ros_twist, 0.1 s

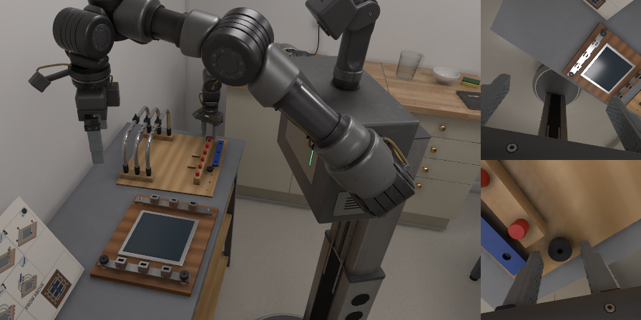R 237 -760 41, 1 -1 -100, 76 -65 1, 42. L 594 98 594, 0 0 -100, 0 -100 0, 110. Base. Camera 502 821 1054, -21 -79 -58, -98 21 7

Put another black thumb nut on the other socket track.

right_twist: {linear: {x: -0.004, y: -0.002, z: -0.045}, angular: {x: 0.00, y: 0.00, z: 0.00}}
right_gripper: {position: 0.042}
left_twist: {linear: {x: 0.000, y: 0.000, z: 0.000}, angular: {x: 0.00, y: 0.00, z: 0.00}}
left_gripper: {position: 0.110}
cmd_vel: {linear: {x: 0.000, y: 0.000}, angular: {z: 0.00}}
